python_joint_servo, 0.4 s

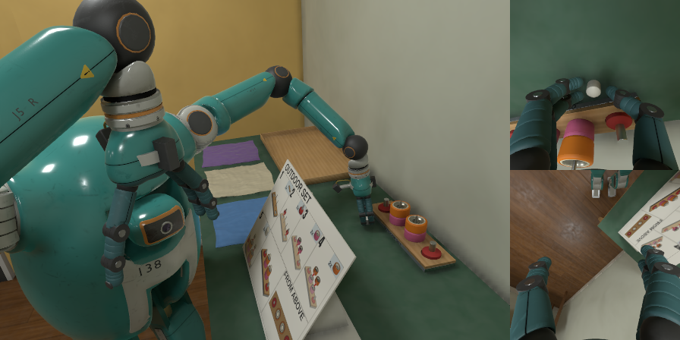R joints 108 59 -48 108 119 -114 -6, 347 -133 412, 0 1 -100, 0 100 1, 126, tips 0 -75 146, 12 74 147, -12 74 147. L joints 45 102 -73 95 -83 42 121, 359 588 22, 17 6 -98, -42 91 -2, 32, tips 0 25 145, 12 -25 146, -12 -24 146. Torso joints 479. Base. Camera 663 -354 667, -55 72 -43, 82 57 -9
right.servo_j([1.882, 1.022, -0.841, 1.883, 2.081, -1.997, -0.111])
right.gripper.move(0.126)
right.move_thumb(0.000, -0.075, 0.146)
right.move_index(0.012, 0.074, 0.147)
right.move_middle(-0.012, 0.074, 0.147)
left.servo_j([0.790, 1.779, -1.273, 1.659, -1.457, 0.741, 2.116])
left.gripper.move(0.032)
left.move_thumb(0.000, 0.025, 0.145)
left.move_index(0.012, -0.025, 0.146)
left.move_middle(-0.012, -0.024, 0.146)
torso.move(0.479)
base.move(0.000, 0.000, 0.000)

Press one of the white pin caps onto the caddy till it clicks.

right.servo_j([1.883, 1.020, -0.842, 1.881, 2.080, -1.998, -0.111])
left.servo_j([0.784, 1.768, -1.275, 1.649, -1.462, 0.731, 2.116])
left.move_index(0.012, -0.024, 0.147)
left.move_middle(-0.012, -0.025, 0.146)
